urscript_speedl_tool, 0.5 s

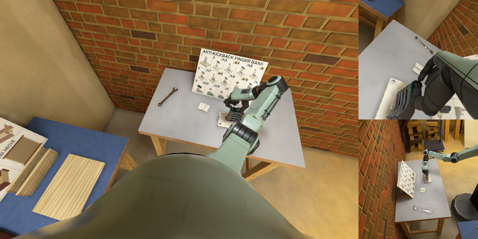R 316 729 532, 0 100 0, -88 0 48, 9, tips 23 36 128, 24 76 130, 8 52 89, -13 49 80. Base. Camera 1709, 0 85 53, 100 0 0

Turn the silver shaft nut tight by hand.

speedl(in_tool([-0.001, 0.000, 0.001, 0.00, -0.01, 0.01]), a=5)
rq_move(246)
set_thumb([0.000, 0.008, 0.002])
set_index([0.002, -0.008, 0.002])
set_middle([0.000, 0.000, 0.000])
set_ring([0.000, 0.000, 0.000])
set_base([0.000, 0.000, 0.000])
